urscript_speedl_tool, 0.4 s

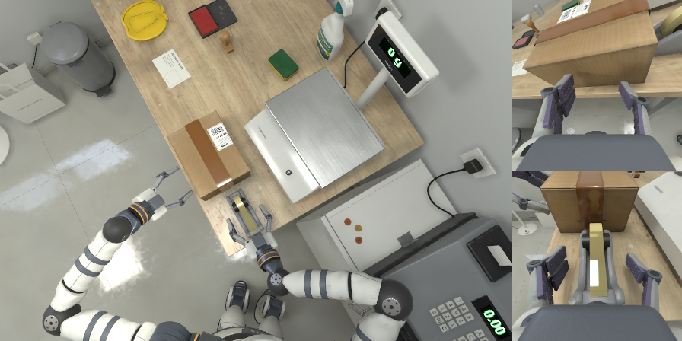R -30 1008 49, -40 50 77, 89 0 46, 96. L -234 989 149, 56 56 62, 55 32 -78, 75. Camera 1049, 0 98 19, 100 0 0

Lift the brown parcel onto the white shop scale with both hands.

speedl(in_tool([0.130, 0.016, -0.053, 0.14, -0.05, 0.15]), a=5) # right
rq_move(136) # right
speedl(in_tool([0.000, 0.000, 0.000, 0.00, 0.00, 0.00]), a=5) # left
rq_move(96) # left
